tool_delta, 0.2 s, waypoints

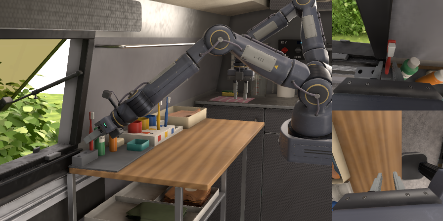R 329 257 1983, 0 100 0, 94 0 -35, 30. L -251 333 1473, -76 58 29, 36 0 93, 26. Base. Camera 1239, 0 16 99, 100 0 0

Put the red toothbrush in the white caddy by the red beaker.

R500500500 L500500500500501500495 B500500500
